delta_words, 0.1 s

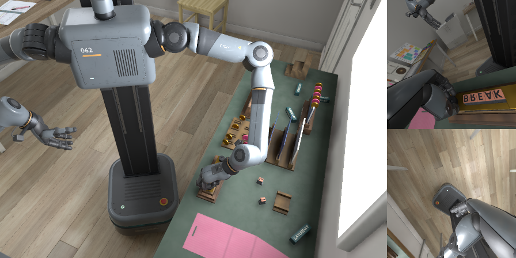R -425 794 669, 89 39 23, -43 89 14, 96, tips 17 -13 122, 29 106 123, 6 107 125, -18 107 121. L 80 951 581, 0 100 -1, 100 1 6, 20, tips 17 -30 124, 25 -65 125, 6 -69 125, -13 -40 67. Base. Camera 1009, 1 74 67, 100 -2 0

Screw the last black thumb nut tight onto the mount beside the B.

R near 1t500500500 L right 1 down 1 near 2 cw 24 close 17t501486496i499508498m500509497r500500497 B500500500
